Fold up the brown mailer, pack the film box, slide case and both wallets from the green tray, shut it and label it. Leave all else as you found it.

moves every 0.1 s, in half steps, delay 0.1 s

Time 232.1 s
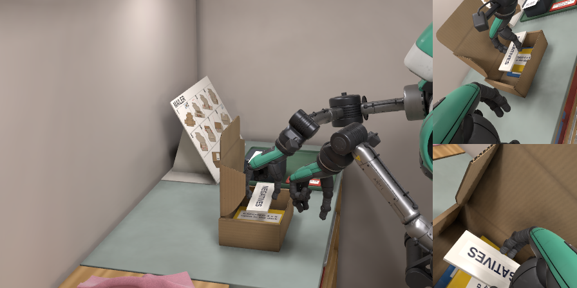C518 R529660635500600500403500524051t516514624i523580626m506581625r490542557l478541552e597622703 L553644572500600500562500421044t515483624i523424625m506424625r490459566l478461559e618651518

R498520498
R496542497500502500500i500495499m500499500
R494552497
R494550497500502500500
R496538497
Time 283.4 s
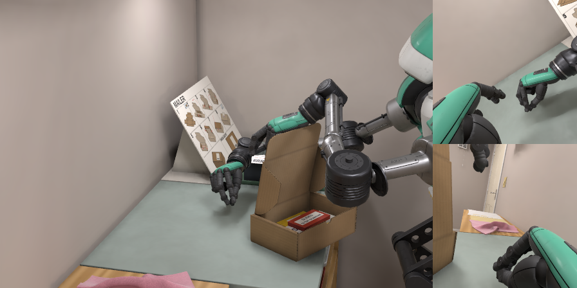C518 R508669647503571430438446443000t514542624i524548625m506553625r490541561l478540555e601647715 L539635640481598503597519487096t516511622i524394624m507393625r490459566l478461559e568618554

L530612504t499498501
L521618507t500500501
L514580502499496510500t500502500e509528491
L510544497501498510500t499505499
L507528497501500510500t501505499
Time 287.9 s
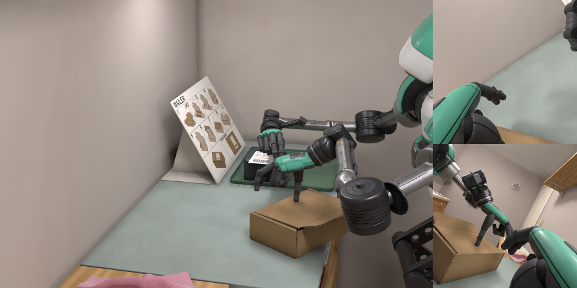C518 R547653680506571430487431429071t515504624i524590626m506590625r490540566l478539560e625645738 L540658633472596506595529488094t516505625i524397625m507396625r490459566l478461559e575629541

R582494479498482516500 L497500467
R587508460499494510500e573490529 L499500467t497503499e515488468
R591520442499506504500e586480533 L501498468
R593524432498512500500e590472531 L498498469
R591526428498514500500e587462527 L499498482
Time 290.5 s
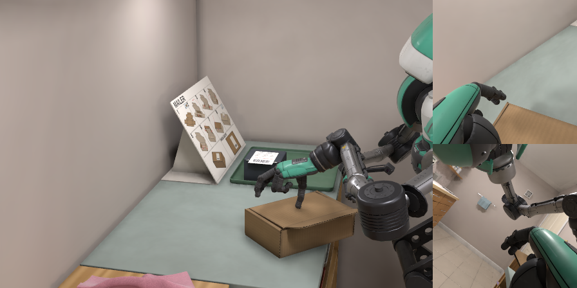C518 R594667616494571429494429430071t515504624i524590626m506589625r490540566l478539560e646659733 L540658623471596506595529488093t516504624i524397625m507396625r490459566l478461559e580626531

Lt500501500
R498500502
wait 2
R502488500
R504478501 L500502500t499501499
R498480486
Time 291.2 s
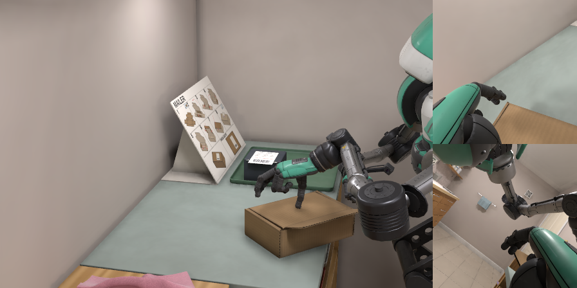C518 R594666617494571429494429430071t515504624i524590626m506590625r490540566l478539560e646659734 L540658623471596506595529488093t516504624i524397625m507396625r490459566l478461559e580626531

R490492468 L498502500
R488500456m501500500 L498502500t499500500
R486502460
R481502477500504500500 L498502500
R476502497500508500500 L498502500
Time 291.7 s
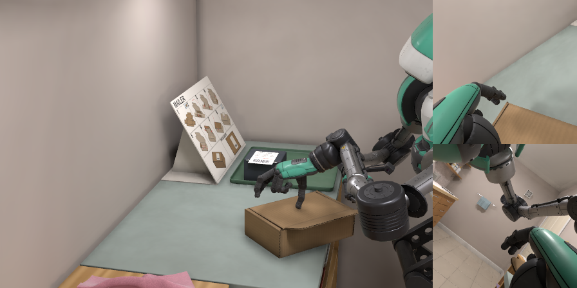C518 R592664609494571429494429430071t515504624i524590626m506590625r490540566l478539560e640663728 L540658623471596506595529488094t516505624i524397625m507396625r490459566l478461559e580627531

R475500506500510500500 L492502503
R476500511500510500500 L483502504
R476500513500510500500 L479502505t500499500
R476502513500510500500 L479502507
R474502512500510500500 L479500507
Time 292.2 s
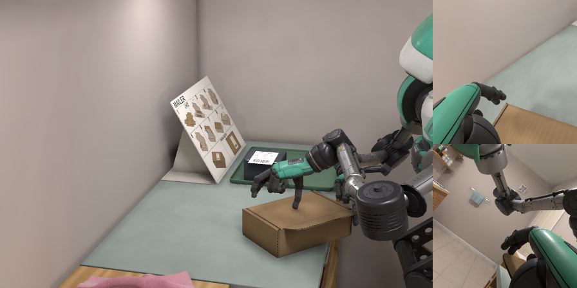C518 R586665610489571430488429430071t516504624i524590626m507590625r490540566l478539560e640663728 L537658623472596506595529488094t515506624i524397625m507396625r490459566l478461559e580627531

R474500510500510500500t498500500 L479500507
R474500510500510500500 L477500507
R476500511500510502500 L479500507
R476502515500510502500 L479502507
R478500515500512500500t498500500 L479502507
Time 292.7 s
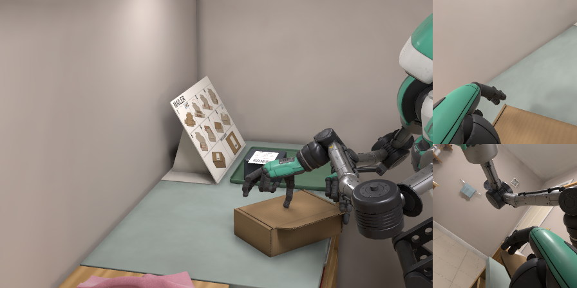C518 R579665613482571432482429432070t516504624i524590626m507590625r490540566l478539560e640662729 L531658625472596506595529488094t515505624i524397625m507396625r490459566l478461559e578627534

R478500515500512500500t497500500 L479500507
R478500515500512500500 L479500505
R475500517500512500500i500499499 L479500505
R475500517500512500500 L481502505t501500500e495494507
R478500515500512500500t499499500 L481502507
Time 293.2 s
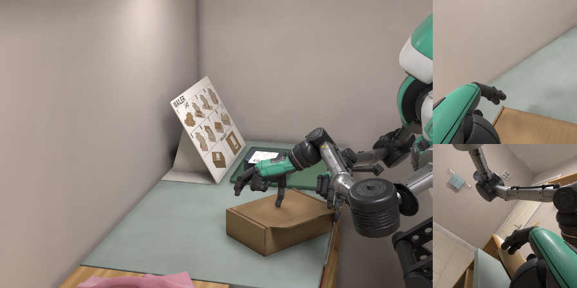C518 R573665618475571434474429434070t514505624i524589625m507590625r490540566l478539560e642662730 L526658627471596506595529488094t515505624i524397625m507396625r490459566l478461559e577627536

R480500513500512500500 L481500507
R486500510 L487500504
Ri500500501 Lt500500501
hold
hold
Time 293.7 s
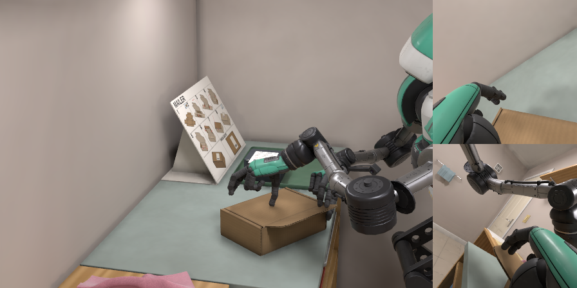C518 R569665620471571436470429436071t515504625i524589625m507590625r490540566l478539560e643661730 L523658628472596506595529488094t516505624i524397625m507396625r490459566l478461559e576626537

R498500502500502500500t499500500 L498502500t500500499
R494500513500510500500 L495502503
R488498527500520500500 L493502507t499500500
R485500534502526500500 L491502509t499499501
R485500534500526500500 L491502509
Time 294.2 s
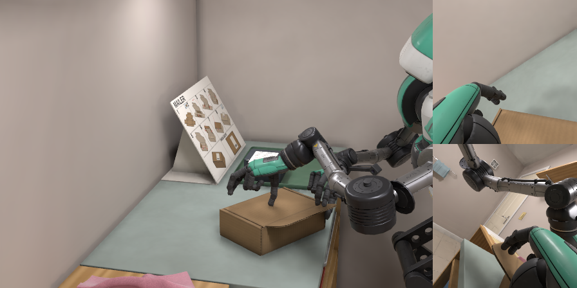C518 R567665624465571439464429439070t515504625i524589626m507590625r490540566l478539560e648662730 L522658629471596506595529488094t516505624i524397625m507396625r490459566l478461559e576626538

R486500530500514500500 L491502509t499500500
R486500528500500502500 L493502509t499500499
R488500525502488502500 L491502509
R488502529502484500500 L491502509
R486502530502484498500e461438547 L491502509
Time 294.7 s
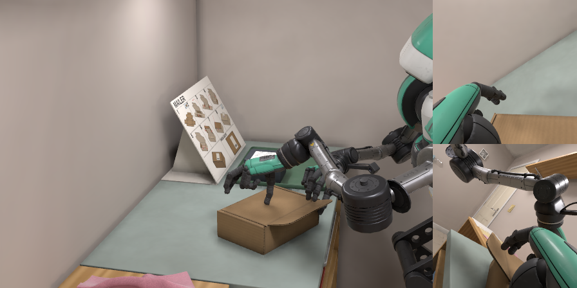C518 R564665630461571441461429441070t515504625i524589626m507590625r490540566l478539560e648658734 L520658631471596506595529488093t516504624i524397625m507396625r490459566l478461559e575627540

R485500532500484498500e473454531 L493500507
R486500528500482500500e486482510 L493500507
R486498526498482500500e495504495 L491502509t500501500
R486498524498482500500e495514489 L491502509
R486500526500482500500t499500499 L493502509
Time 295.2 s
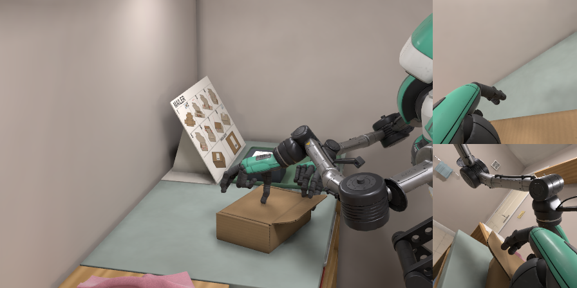C518 R561665638470571436470430436070t515504625i524589626m507590625r490540566l478539560e642649741 L518658633471596506595529488093t515504624i524397625m507396625r490459566l478461559e574626542

R486500526500482500500 L493502509
R484500526500482500500 L491502509
R484500526500482500500 L491502509
R482500526500482500500 L491502509
R482500524500482500500 L493502509t500501500
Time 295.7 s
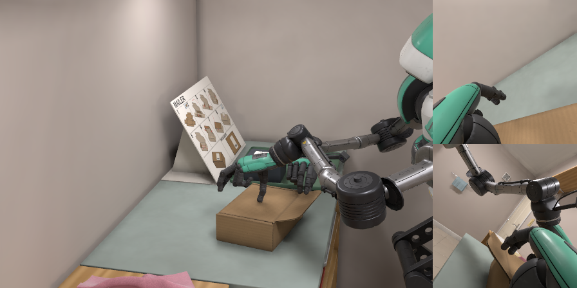C518 R558665644481571432480429432070t515505624i524589626m507590625r490540566l478539560e640652738 L516658635471596506595529488093t516504624i524397625m507396625r490459566l478461559e573627545

R482500524500482500500 L493502507
R482500526502482500500t498499501 L491502507
R482498524502482500500 L491502507
R488498514 L495502505
R495500505500496500500
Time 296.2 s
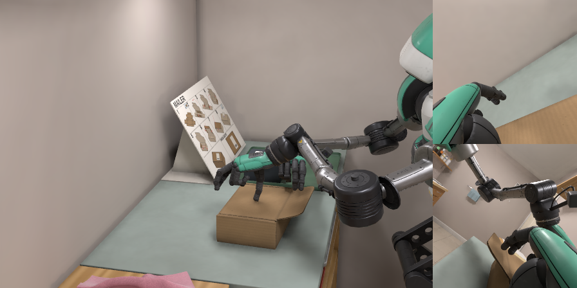C518 R554665650491571430491429430071t515504625i524589626m507590625r490540566l478539560e633653735 L513658637471596506595529488092t516504624i524397625m507396625r490459566l478461559e572627547

hold
hold
hold
Rt499500499
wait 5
Rt498500500
hold
hold
Lt501502500
hold
hold
L500502500t501502499
hold
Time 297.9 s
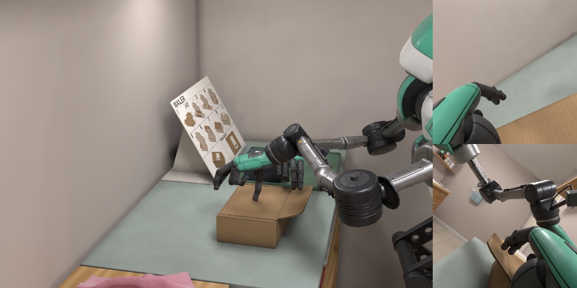C518 R553665651493571430493429430070t515504624i524589626m507590625r490540566l478539560e632653734 L513658637471596506595529488092t516503624i524397625m507396625r490459566l478461559e572627548

hold
hold
Rt499499501
hold
hold
Rt499500500
hold
hold
Rt499500499
hold
Rt499500499
hold
hold
hold
hold
Lt502502500
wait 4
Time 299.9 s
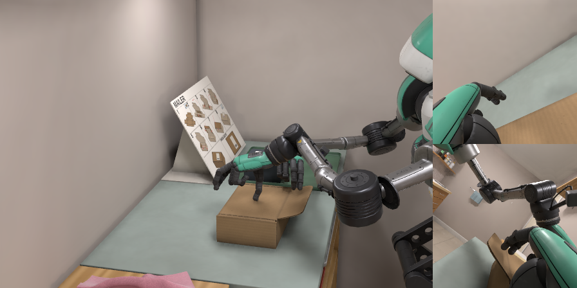C518 R553665651493571430493429430070t515504625i524589626m507590625r490540566l478539560e632653734 L513658637471596506595529488093t516504624i524397625m507396625r490459566l478461559e572627548

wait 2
Rt498500501
hold
Lt502502500
hold
R505498505t500501500i500497500m500496500
R516496514m500495500 Lt502501500
R524486532i500497500m500495500
R524464558t500501500i500497500m500495500e531466535 Lt502502499
R516450571499502496500i500496500m500495500e527458538
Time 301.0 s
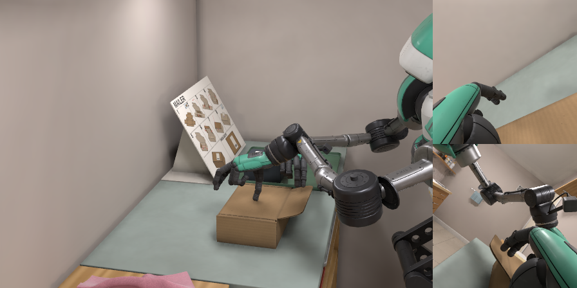C518 R557663655492571430493429430065t515505625i524586626m507584625r490540566l478539560e635652737 L513658637471596506595529488093t517504624i524397625m507396625r490459566l478461559e572627548

R495456562497510490500t500502500m500495500
R476474543499518482500i500496500m500495500 Lt502501500
R460484529497524475500i500496500m500495500 Lt502501500
R454488524498526473500t500501500i500495500m500495500
R452490521498528473500t500502500i500495500m500495500 Lt501501500
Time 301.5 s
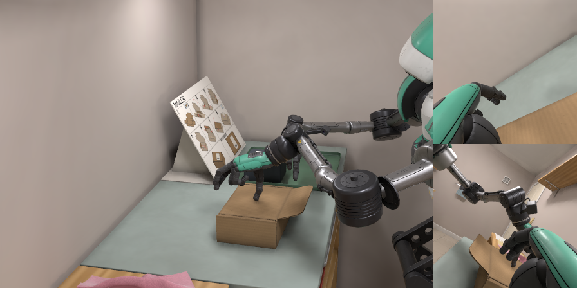C518 R552655668493571430474431433056t515507625i524580626m507576625r490540566l478539560e639645743 L513658637471596506595529488094t518505623i524397625m507396625r490459566l478461559e572627548

R452490521497528475500i500494500m500495500
R452488521497528475500t500502500i500494500m500495500
R452490521498528473500t500503500i500493500m500495500
R452490521498530473500i500493500m500495500e487476508
R455490518497528477500t500504500i500493500m500495500e487476508
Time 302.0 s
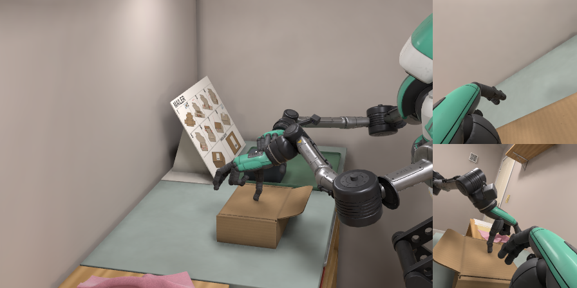C518 R540652673493571430443439445044t515510625i524570626m507568625r490540566l478539560e636642744 L513658637471596506595529488094t517505624i524397625m507396625r490459566l478461559e572627548

R458494508499522482500t500505500i500493500m500495500
R462498495500516486500t500506500i500493500m500495500 Lt500501500
R467502479t500507500i500493500m500495500
R470506469t500508500i500493500m500494500
R473510464t500508499i500493499m500494499
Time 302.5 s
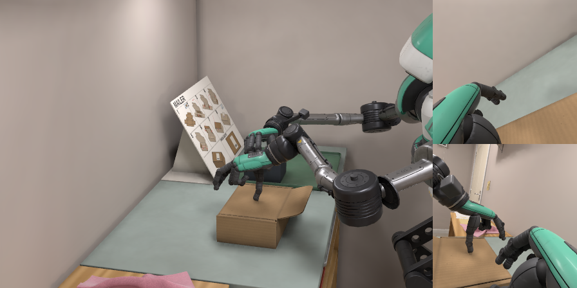C518 R530652673492571430429447454026t515518625i524559626m507560626r490540566l478539560e630639744 L513658637471596506595529488094t517505624i524397625m507396625r490459566l478461559e572627548

R473508464t500508499i500493499m500494499
R473508464t500507500m500495500
R475510466t500506500i500497500m500496500
R480514471t500506500m500497500
R485516478t500506500
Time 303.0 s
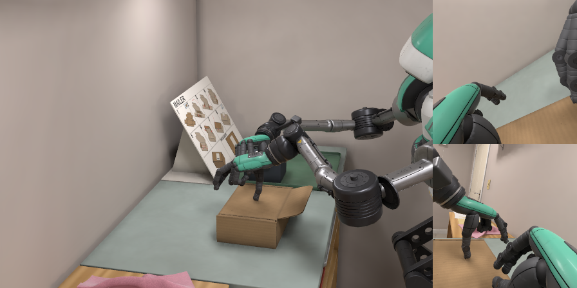C518 R524654664492571430429447454007t515529625i524551625m507552625r490540566l478539560e622642738 L513658637471596506595529488093t517505624i524397625m507396625r490459566l478461559e572627548

R491520480t500506500
R494520485t500506500
Rt500506500
R498502498t500506500
Rt500506500 Lt500501500
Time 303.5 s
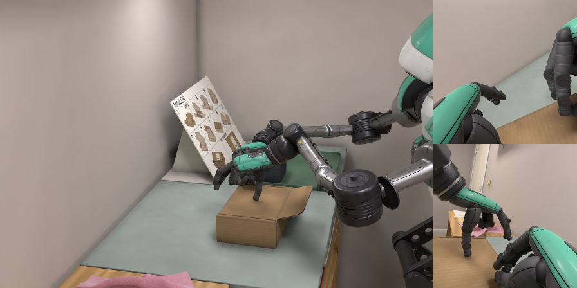C518 R522658660491571431429447454000t515538625i524550625m507551625r490540566l478539560e619645735 L513658637471596506595529488093t517505624i524397625m507396625r490459566l478461559e572627548

Rt501508497i499496498m499496498l501500499
Rt502520491i497490496m499490495r500501498l501501498
Rt502518492i497491496m499491495r500500497l501500497
R500498502t501508497i498496498m499496498r500500497l501500497
Rt500501499i499499499m499499500r500500497l501500497
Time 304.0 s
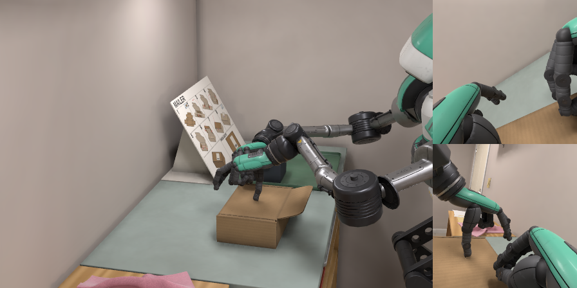C518 R522658660491571431429447454000t515543624i524549625m507549624r490540563l479539557e619645735 L513658637471596506595529488093t517505624i524397625m507396625r490459566l478461559e572627548

Ri500499500m499500500r500500497
Rr500501497l500501498
hold
Rr500501500
Ri499498499m501499500l500500501
hold
Lt499501499
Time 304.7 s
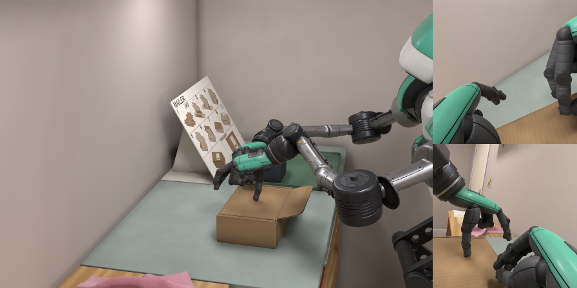C518 R522658660491571431429447454000t515541624i524550625m506550625r490541560l479540554e619645735 L513658637471596506595529488093t517504624i524397625m507396625r490459566l478461559e572627548

hold
R508506499 Lt500501500
R516516498 Lt500500501
R516522498500502500500
R510522499e510504503
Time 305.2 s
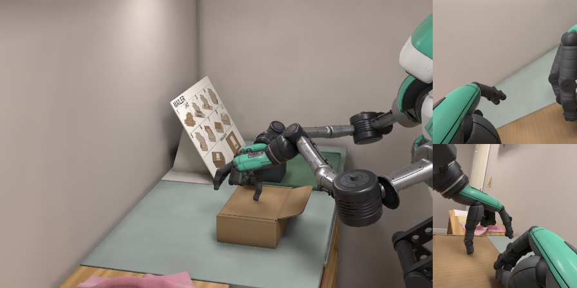C518 R524660660491571431429447454000t515541624i524550625m507550625r490541560l479540555e621645736 L513658637471596506595529488093t517504624i524397625m507396625r490459566l478461559e572627548

R502514498e504500503 L500496500
Rt500506499i499496499m499496499 L502486498t500502499
Ri499495499r500500501l500500501 L522468503496504497500t499503499
Rr500500502 L551454507493510493500t498504500e494472497
R500510500i499495498 L576462519495512493500t498504500e494476501
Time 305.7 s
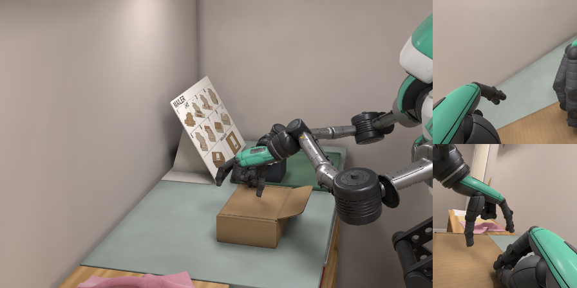C518 R524661660490571430429446455000t515542624i524550626m506549625r490541561l478540555e622645736 L516654638473596505595528486095t516506624i524397625m507396625r490459566l478461559e571626547

Rl501499501 L585482526497512493500
L588498535497514493500
L588502537497514493500
L584512532499512494500
L576522523499510494500e498510516
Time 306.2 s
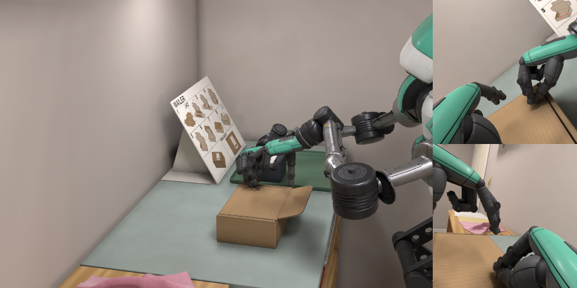C518 R524661660490571430429446455000t515542624i524548625m506549625r490541562l479539557e622645736 L538651645478597505594523474096t515510624i524397625m507396625r490459566l478461559e570624550

R500510500500500498500 L549520513
hold
hold
hold
hold
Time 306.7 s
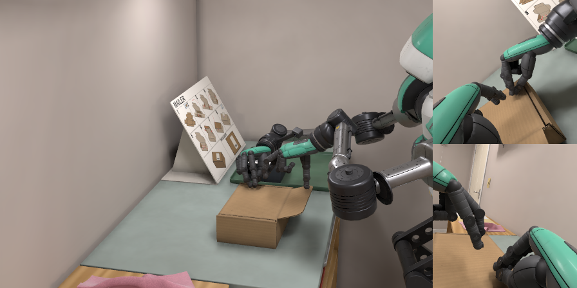C518 R524661660490571430429446455000t515542624i524548625m506549625r490541562l479539557e622645736 L547654647480598505594521471096t515510624i524397625m507396625r490459566l478461559e570625552

L500510500500502500500
L502520500
L504526499
L504526499502500500500
L502530498504500503500
L502536500503500508500
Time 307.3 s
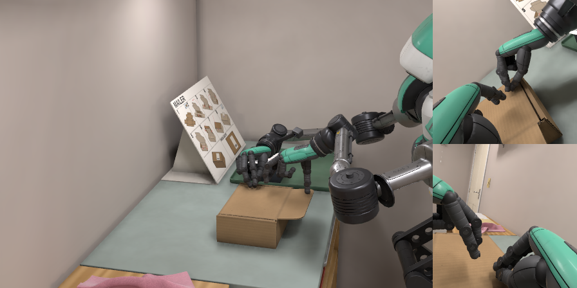C518 R524661660490571430429446455000t515542624i524548625m506549625r490541562l479539557e622645736 L548658647480598506593521470096t515510624i524397625m507396625r490459566l478461559e571628551

L504534499504500517500t501500500
L506528499506500525500
L508526497510500528500
L511528495510500530500e510516489
L511532495510500530500
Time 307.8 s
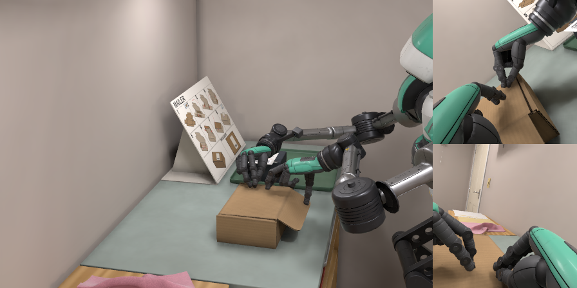C518 R524661660490571430429446455000t515542624i524548625m506550625r490541562l479539557e622645736 L548664647466593511589536472096t515508624i524397625m507396625r490459566l478461559e573632549

L510534497508500527500t501502499
L506526499505500519500
L500512500
hold
Lt500497500m499502500
